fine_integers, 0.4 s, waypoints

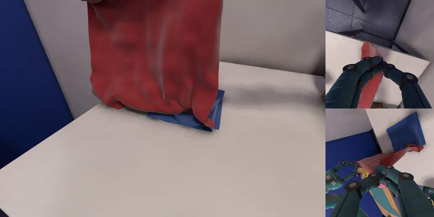R 442 63 249, 1 71 -71, -34 -66 -66, 0, tips 0 3 142, 12 0 146, -12 3 148. L 444 310 206, 10 -5 -99, 96 25 8, 0, tips 0 6 146, 12 -5 147, -12 -4 148. Base. Head 26 35. Camera 187 38 193, 73 36 -58, 44 -90 0
44231,6291,24924,-23282,4143,1610,0,0,284,14202,1152,-3,14579,-1151,307,14777,44363,31037,20632,18571,23961,264,0,0,604,14596,1152,-510,14675,-1151,-388,14766,0,0,0,4509,6180

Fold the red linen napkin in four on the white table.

46466,6263,23424,-23334,4036,1535,0,0,1915,13167,1151,-1633,13633,-1152,-1744,13609,46599,31009,19632,18499,23918,297,0,0,-596,13995,1151,391,14274,-1151,714,14265,-58,8,1,4509,6178
